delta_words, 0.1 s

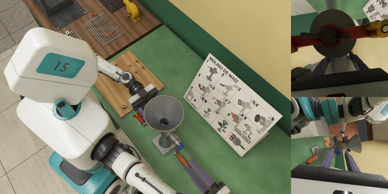R 84 1082 265, -61 1 79, 28 -93 22, 46. L -12 1021 441, 61 1 -80, 80 0 61, 80. Base. Camera 2096, -8 88 48, 100 9 0

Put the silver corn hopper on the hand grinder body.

R right 0 L right 0 open 12 B500500500
